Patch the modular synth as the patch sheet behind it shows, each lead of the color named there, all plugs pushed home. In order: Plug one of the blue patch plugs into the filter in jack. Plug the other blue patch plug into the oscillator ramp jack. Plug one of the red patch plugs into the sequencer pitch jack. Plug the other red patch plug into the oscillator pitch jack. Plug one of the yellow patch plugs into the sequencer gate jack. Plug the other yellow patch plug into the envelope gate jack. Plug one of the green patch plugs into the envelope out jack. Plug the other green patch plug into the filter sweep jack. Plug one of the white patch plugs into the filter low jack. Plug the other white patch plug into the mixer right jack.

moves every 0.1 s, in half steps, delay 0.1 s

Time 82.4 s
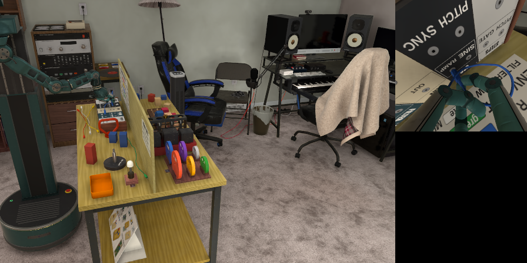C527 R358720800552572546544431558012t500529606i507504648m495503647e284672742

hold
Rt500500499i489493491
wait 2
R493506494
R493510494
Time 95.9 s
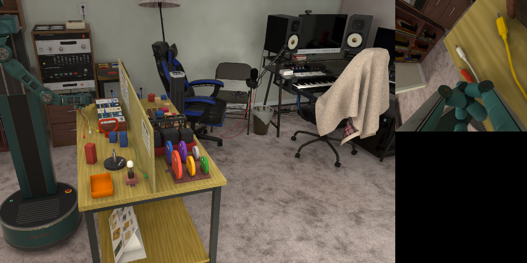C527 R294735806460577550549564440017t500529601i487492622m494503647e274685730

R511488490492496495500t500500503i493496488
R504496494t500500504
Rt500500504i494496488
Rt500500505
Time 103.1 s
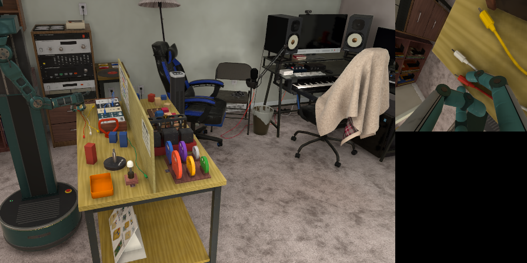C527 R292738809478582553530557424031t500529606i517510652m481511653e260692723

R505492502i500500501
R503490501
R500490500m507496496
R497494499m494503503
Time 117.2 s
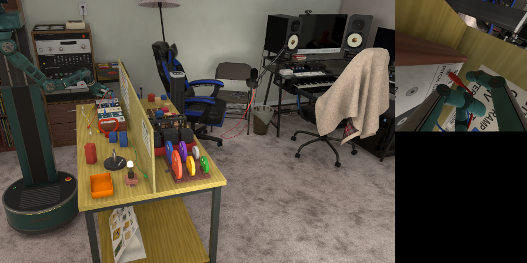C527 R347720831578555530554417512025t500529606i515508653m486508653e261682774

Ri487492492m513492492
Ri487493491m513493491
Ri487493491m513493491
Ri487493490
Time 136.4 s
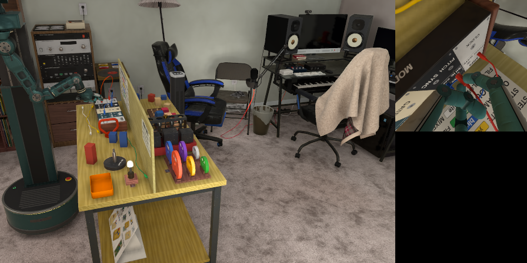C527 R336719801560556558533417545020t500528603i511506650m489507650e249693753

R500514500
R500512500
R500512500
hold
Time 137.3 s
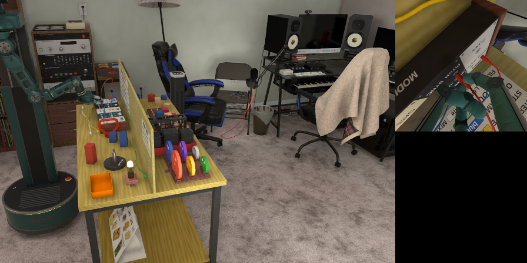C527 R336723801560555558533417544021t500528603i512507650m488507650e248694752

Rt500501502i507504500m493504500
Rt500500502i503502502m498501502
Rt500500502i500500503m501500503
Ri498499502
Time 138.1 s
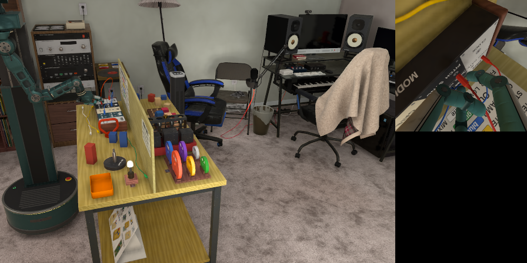C527 R336723801560555558533417544030t500529606i518510652m482510652e248694752

R503486503
R503484503
R503488501
R503492501
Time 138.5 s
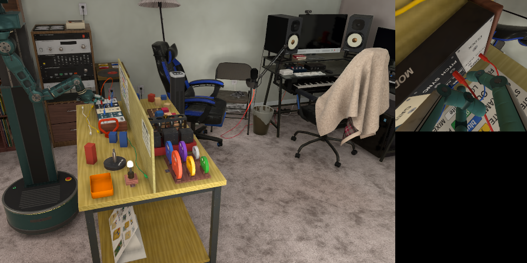C527 R337720802560555558533417544030t500529606i518510652m483510652e249693753

hold
hold
hold
Ri493496501m507496501
Ri486492493m514492493
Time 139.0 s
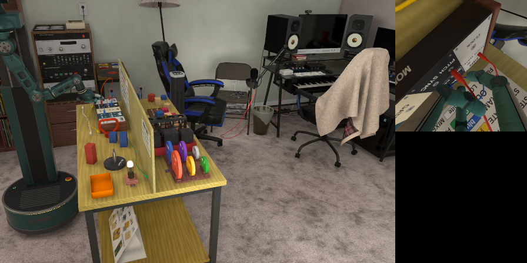C527 R337720802560555558533417544030t500529606i518510652m483510652e250693753

Ri486492492m514492492
Ri487492492m513492492
Ri487493491m513493491
hold
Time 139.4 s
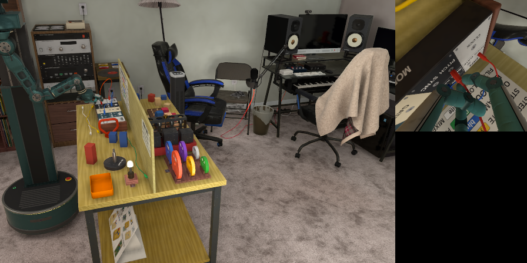C527 R337720802560555558533417544016t500529606i509505649m491505649e250693753

Rt500500498
Rt500499497
hold
hold
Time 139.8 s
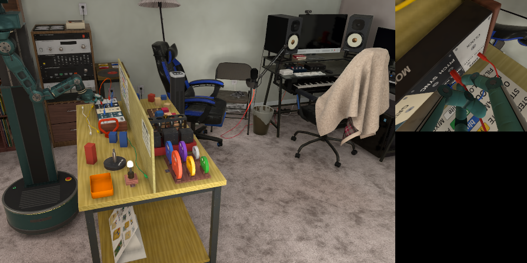C527 R337720802560555558533417544015t500529604i508505648m492505648e250693753

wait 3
R497506499
R497510499
R497516499
R499520498
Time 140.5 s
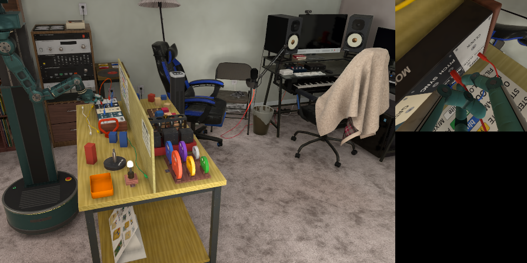C527 R337720802560554559533416544015t500528604i508505648m492505648e249693753

R499526496
R497530497
R497534497
R496538495
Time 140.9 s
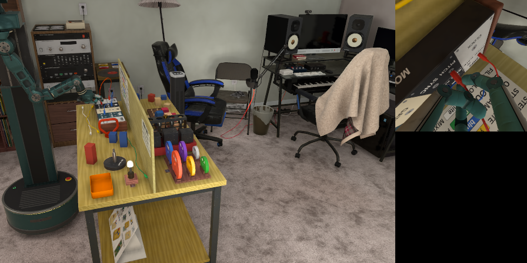C527 R337721802561553559531416543015t500528603i509505648m492504648e249693753

R496534495
Rt500501501
hold
Rt500501502
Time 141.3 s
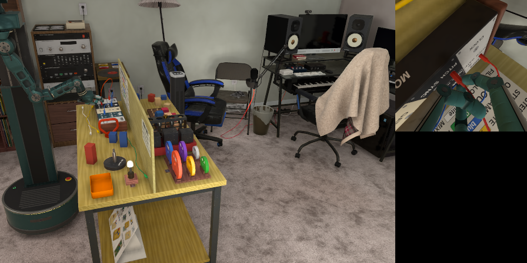C527 R338722803561553559531415543016t500529604i509505648m492505648e249693753

hold
hold
R493518492
R493510492
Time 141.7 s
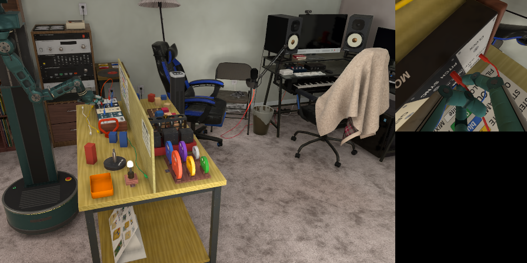C527 R338722803561553559531415543016t500530606i509505648m492505648e249693753

R493504494
R493500494
hold
hold
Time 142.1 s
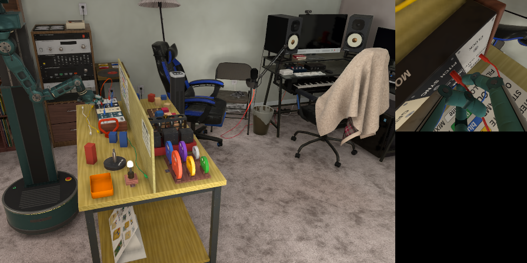C527 R337722803560554559533416544017t500530606i509505648m492505648e249693753

hold
Rt500500501i506504499m494504499
hold
Rt500499497i506504499m494504499
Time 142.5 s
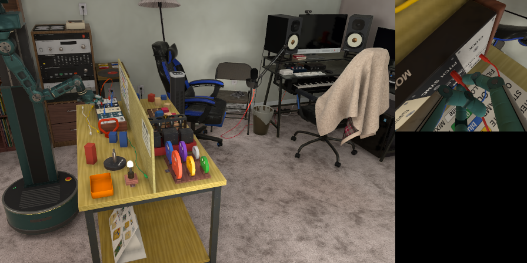C527 R337722802560555558533417544020t500530606i511507648m490506648e249693753

R499498498t500499497i506504499m493504499
Ri506504503m493504503
Ri503502504m496502504
Ri499500503m500500503
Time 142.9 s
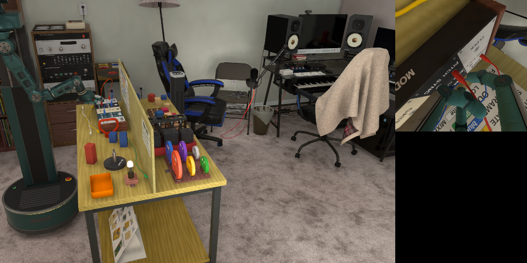C527 R337722802560555558533417544032t500529604i519511649m481511648e249693752

Ri499500503m501500503
Rt500500501
Rt500501502
Rt500501502
Rt500501502
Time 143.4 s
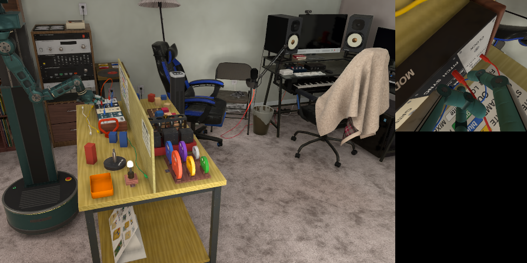C527 R337722802560555558533417544032t500529605i519511653m481511652e249693753

R497498499t500500501
R484486487
R471472472
R456464456
R447464447
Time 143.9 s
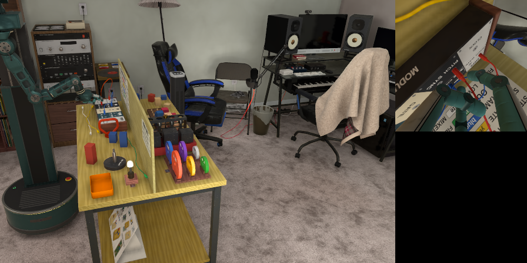C527 R334719799560555558533417545032t500529606i519511653m481511652e247694751

R441472443
R441480445
R451486452
R460492461
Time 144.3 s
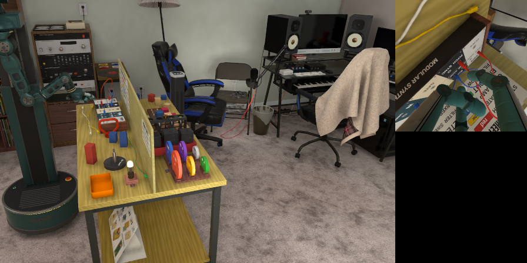C527 R322713788560555558533417544032t500529606i519511653m481511652e237697746

R477496479
hold
hold
hold
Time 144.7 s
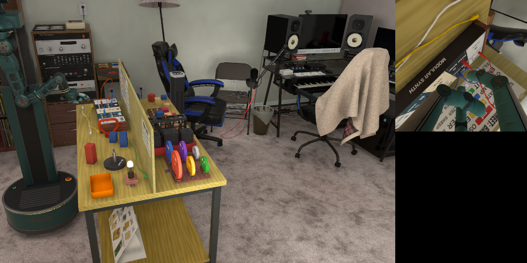C527 R317712783560555558533417544032t500529607i519511653m481511652e232697744

hold
R498504505507506506500
R497508510512514510500
R497510514517520517500
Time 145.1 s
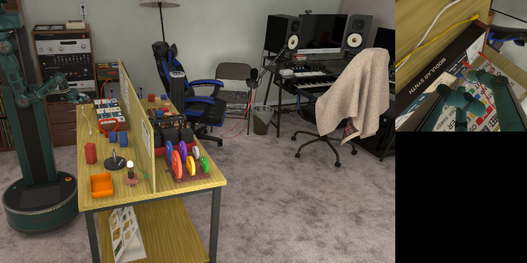C527 R317712783560555558535417543032t500529606i519511653m481511652e232697744

R495510517520522518500
R495510517520524520500
R495510517521526522500
R495508515519526523500
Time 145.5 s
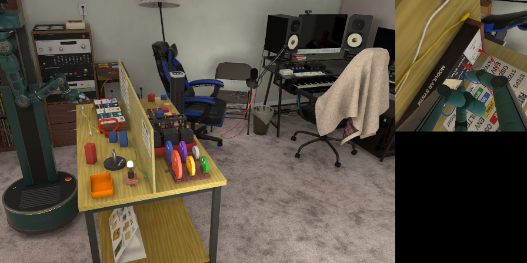C527 R316714786562555556551418525032t500529607i519511653m481511652e232697745

R495508515519524523500
R495508517519524523500
R497508516519524523500
R497508514519524523500
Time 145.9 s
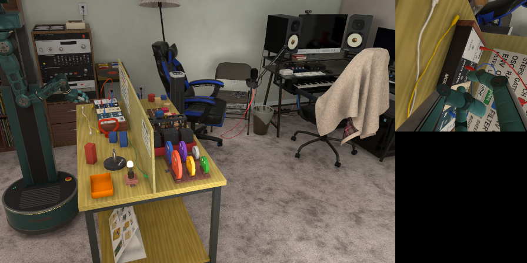C527 R315716789562558552566425504032t500529606i519511653m481511652e233697745

R497506514518524525500
R497506514518524525500
R497506514519524523500
R497508514519524523500
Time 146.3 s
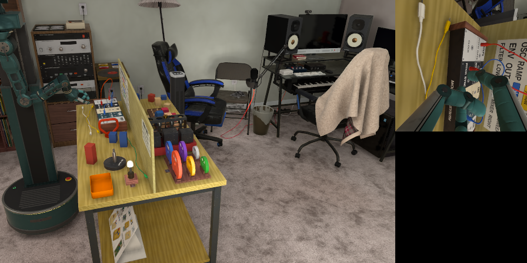C527 R314718792561562549577439482032t500529606i519511653m481511652e234697745

R494508513519524523500
R497506514519524523500
R497508514519524523500
R498506513519524523500
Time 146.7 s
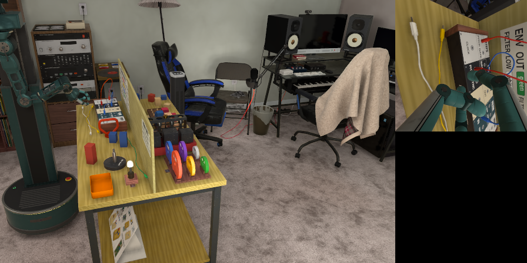C527 R313719795559566547581456461032t500529606i519511653m481511652e234697745

R496508512519524523500
R496506512519524523500
R497506514521524522500
R497506514521524522500
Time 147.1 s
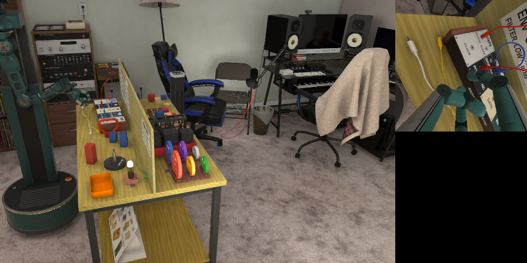C527 R313721798556569546578476442032t500529606i519511653m481511652e234697745

R497508514519524523500
R497506514519524523500
R497506514519524523500
R497506514519524523500
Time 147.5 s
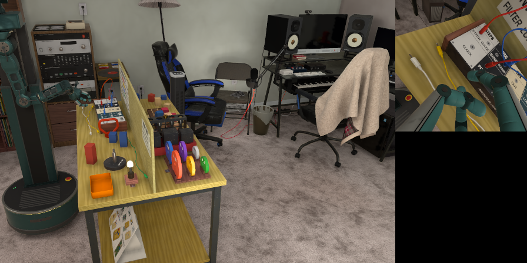C527 R312722801552572546569497427032t500529607i519511653m481511652e233697745

R497508514519524523500
R497508514519524523500
R497506514519524523500
R497504514519524523500
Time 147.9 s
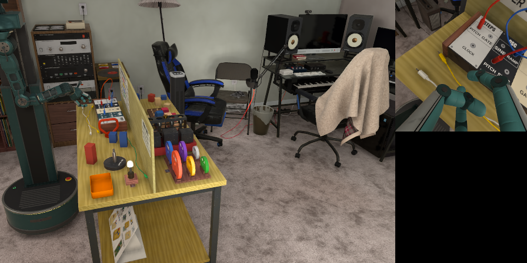C527 R311724804548574547554518418032t500529606i519511653m481511652e231697745

R495506515519524523500
R495508515519524523500
R495508515519526523500
R497506514519526523500
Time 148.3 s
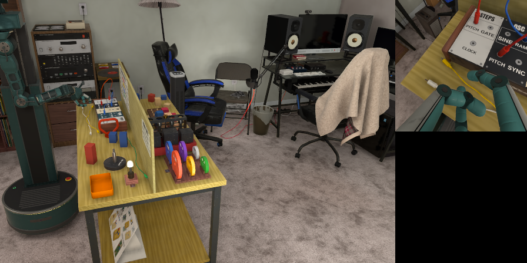C527 R310725807544575549534537414032t500529607i519511653m481511652e229698744

R496506512519524523500
R496506512519524523500
R497506514517524524500
R497504514517524524500
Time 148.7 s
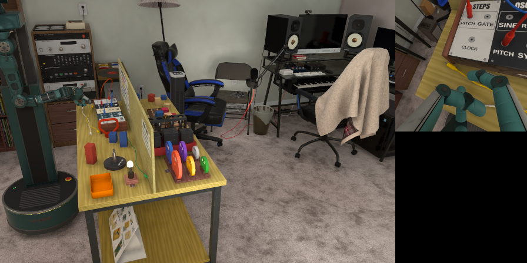C527 R309727810540576552512552415032t500529606i519511653m481511652e226698743

R498504511519524523500
R497506510519524523500
R497506510519524523500
R498506507518522521500
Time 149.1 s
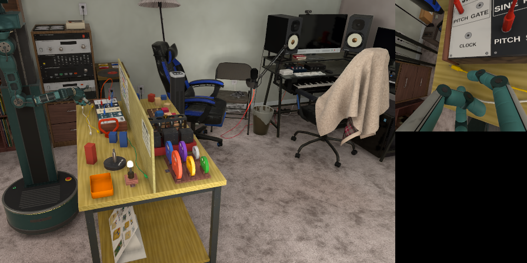C527 R309728812536575555488562423032t500529606i519511653m481511652e224698743

R499504504515520518500
R499504503512516515500
R501502502510512511500
R501502502507506506500
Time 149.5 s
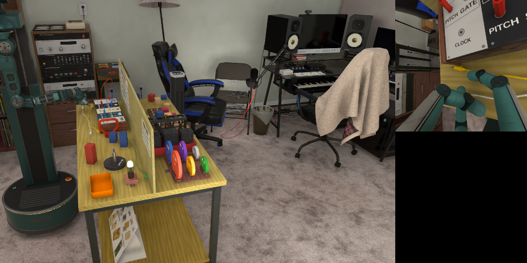C527 R308729814534574558468567433032t500529606i519511653m481511652e223698742

hold
R500500500
hold
R501500502
R508510516
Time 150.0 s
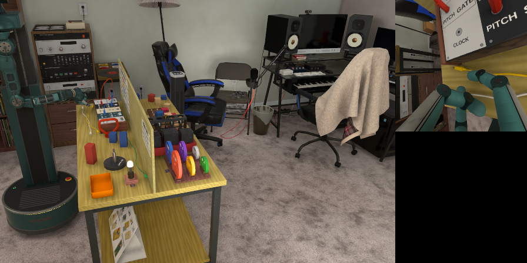C527 R309729814533573560465568436032t500529606i519511653m481511652e222698742

R516520532
R517526536
R515528531
R511528519500502500500
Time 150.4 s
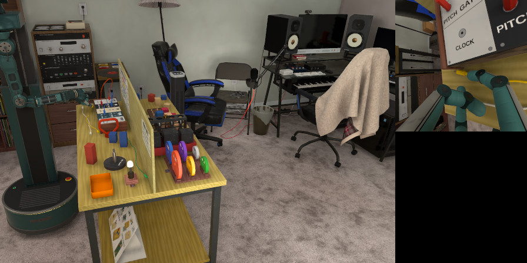C527 R311732819533573560465568436032t500529607i519511653m481511652e226698744

R503526509
R497520503
R492512503
R487506505
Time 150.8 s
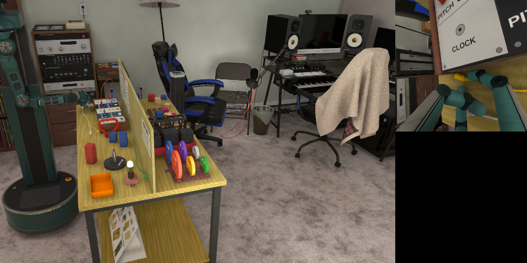C527 R312737822534573559464568436032t500529606i519511653m481511652e229698745

R481502505
R477500506
R478500504
R485500501
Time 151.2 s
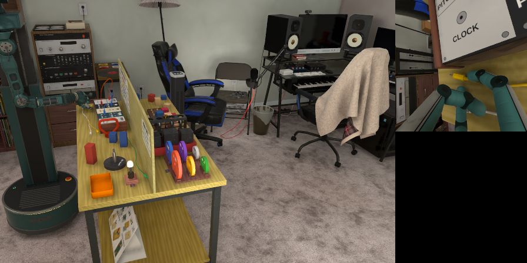C527 R309738823534573559464568436032t500529606i519511653m481511652e227698744

hold
hold
R501500502
hold
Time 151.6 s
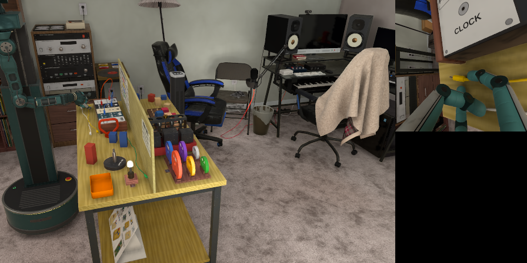C527 R307738823534573559464568436032t500529606i519511653m482511652e225698744

hold
hold
hold
hold
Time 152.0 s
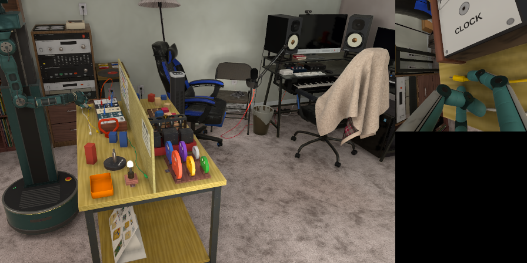C527 R307738823534573559464568436032t500529606i519511653m482511652e225698744

R505500507499484503500
R509500514497472503500
R510502516496468501500
R504508516498474501500
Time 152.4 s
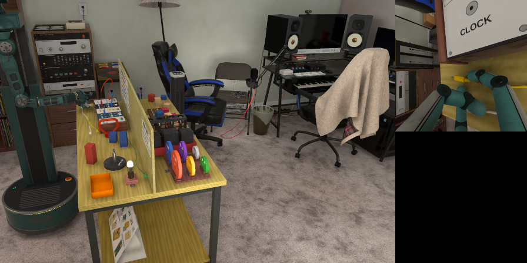C527 R308738824527574562470567433032t500529607i519511653m482511652e229697746

R502506510500484500500
hold
Ri502501501m498501501
R498504501i503502502m497502502
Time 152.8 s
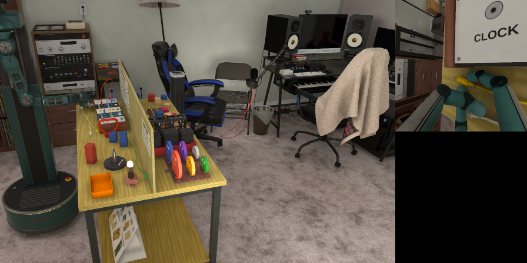C527 R308739826519574564479567429030t500529606i518510652m482510652e235697748

Rm495503502
Ri504502502
Ri505503502m494504502
hold
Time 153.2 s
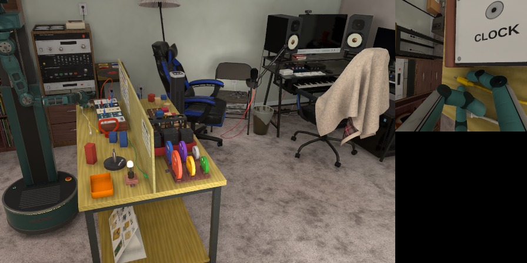C527 R308739827519574564479567429031t500529607i518510652m482510652e235697748

hold
hold
hold
hold
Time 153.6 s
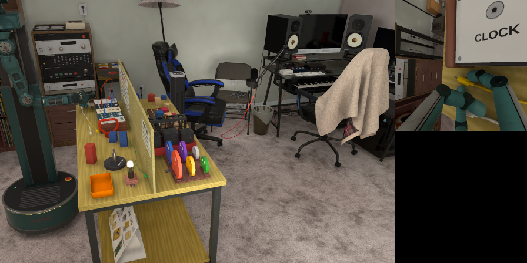C527 R308738827519574564479567429032t500529606i519511653m481511652e235697748

Ri494496500m507496500
Ri488493496m511493496
hold
Rm506496497
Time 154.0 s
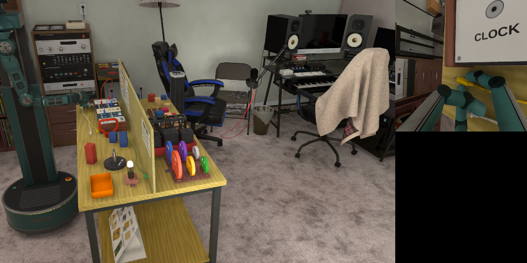C527 R308739826519574564479567429025t500529606i514508652m486508652e235697748

Ri496499498m504498499
Ri496499498
Ri496499498
Rt500500498i496499499
